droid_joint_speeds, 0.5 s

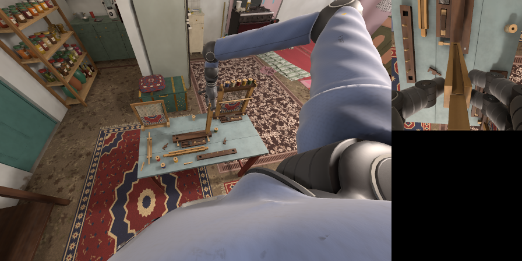R joints 103 53 -119 107 -74 0 154, 707 -403 358, -1 -8 -100, 98 -20 0, 27, tips 0 -25 176, 15 24 178, -15 24 177. Torso joints 912. Base. Head -23 53. Camera 125 -38 999, 54 -23 -81, -40 -92 0

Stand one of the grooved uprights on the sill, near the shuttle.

[-0.03, 0.00, 0.00, -0.02, 0.02, -0.02, -0.01, 0.92, 0.000, 0.000, 0.000, 0.000, 0.000, 0.000, 0.000, 0.000, 0.000, 0.000, 0.000, 0.000, 0.000, 0.00, 0.00]
